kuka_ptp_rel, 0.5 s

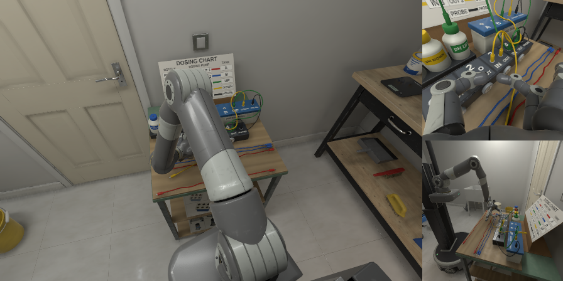R joints 6 60 18 112 95 -91 101, 631 -139 864, 44 -80 -41, -87 -48 0, 15, tips 0 -21 158, 30 124 157, 0 18 160, -30 125 157. Torso joints 800. Base. Head -28 50. Camera 9 122 1664, 57 -30 -77, -46 -89 0

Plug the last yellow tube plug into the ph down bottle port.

PTP_REL {A1 24.36, A2 -8.48, A3 21.84, A4 -1.60, A5 22.03, A6 29.69, A7 -46.91}
GRIP(14.8)
